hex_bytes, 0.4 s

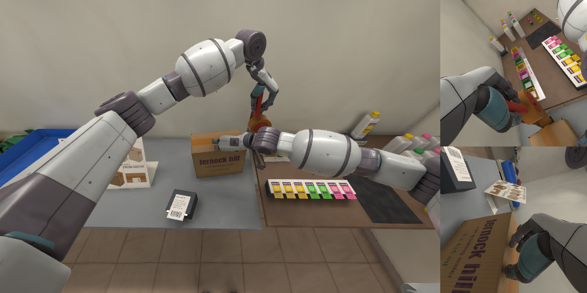R 26 521 516, -12 72 68, -99 -15 -2, 39, tips 20 29 153, 34 89 155, 9 88 154. L 172 351 596, -18 98 10, -97 -16 -16, 17, tips 23 -39 153, 35 -76 155, 10 -76 154. Base. Head 0 46. Camera 1533, 0 72 70, 100 0 0

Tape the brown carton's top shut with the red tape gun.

800800800800800800A378007F17F57FE7F37F98008008007E69E07CDA3380F7BBFD6800800800800800800800800800800801802800800
